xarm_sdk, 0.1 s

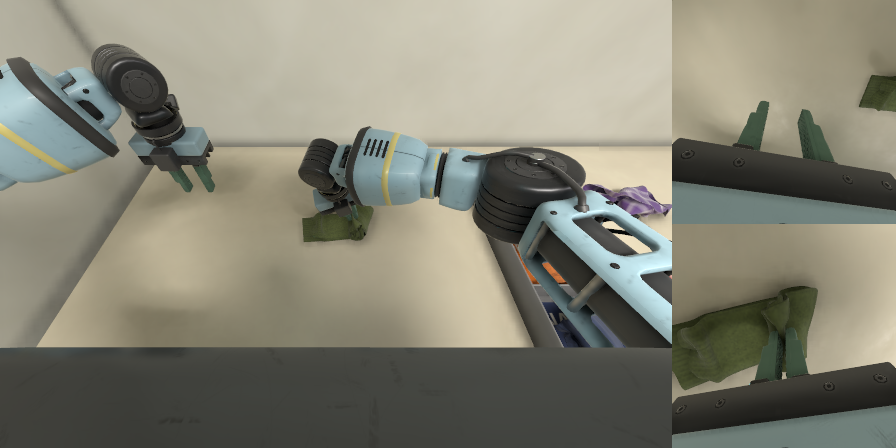R 558 -40 852, 17 -33 -93, 12 -93 35, 6. L 531 287 984, 1 1 -100, 1 -100 -1, 36. Base. Head 0 54. Camera 165 0 1349, 59 0 -81, 0 -100 0
right.set_servo_cartesian([558.3, -40.3, 851.8, 159.4, -6.8, 10.0])
right.set_gripper_position(50)
left.set_servo_cartesian([531.2, 287.0, 983.6, -179.7, -0.4, 0.5])
left.set_gripper_position(280)
base.move(0.0, 0.0, 0.0)
head.move(0.0, 53.9)

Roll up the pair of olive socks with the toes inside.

right.set_servo_cartesian([556.9, -32.0, 842.6, 157.3, -7.3, 13.2])
right.set_gripper_position(49)
base.move(0.0, -0.1, 0.0)
